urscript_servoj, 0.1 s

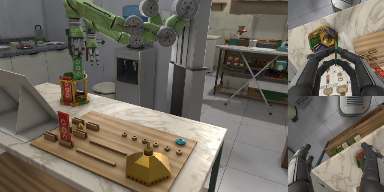R joints 13 -26 87 56 109 161 6, 451 -285 1000, 0 0 -100, 0 100 0, 126, tips 18 -74 147, 18 74 147, -18 74 147, -18 -74 147. L joints -21 32 62 20 117 152 63, 594 -1 1096, 1 0 -100, -27 96 0, 0, tips 19 6 146, 18 -8 146, -18 -8 146, -18 7 146. Torso joints 760. Base. Camera 789 1179 1315, -42 -84 -35, -90 44 3
servoj([0.2318, -0.4538, 1.5206, 0.9790, 1.9016, 2.8021, 0.0988]) # right
rq_move(0) # right
set_thumb([0.018, -0.074, 0.147]) # right
set_index([0.018, 0.074, 0.147]) # right
set_middle([-0.018, 0.074, 0.147]) # right
set_ring([-0.018, -0.074, 0.147]) # right
servoj([-0.3686, 0.5648, 1.0891, 0.3476, 2.0376, 2.6478, 1.1082]) # left
rq_move(255) # left
set_thumb([0.019, 0.006, 0.146]) # left
set_index([0.018, -0.008, 0.146]) # left
set_middle([-0.018, -0.008, 0.146]) # left
set_ring([-0.018, 0.007, 0.146]) # left
set_torso([0.760])
set_base([0.000, 0.000, 0.0000])

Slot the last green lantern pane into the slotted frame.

servoj([0.2314, -0.4522, 1.5200, 0.9778, 1.9014, 2.8021, 0.0991]) # right
servoj([-0.3678, 0.5182, 1.0083, 0.4493, 2.0891, 2.5860, 1.1585]) # left
set_thumb([0.019, -0.012, 0.137]) # left
set_index([0.017, 0.019, 0.130]) # left
set_middle([-0.019, 0.011, 0.137]) # left
set_ring([-0.018, -0.010, 0.138]) # left
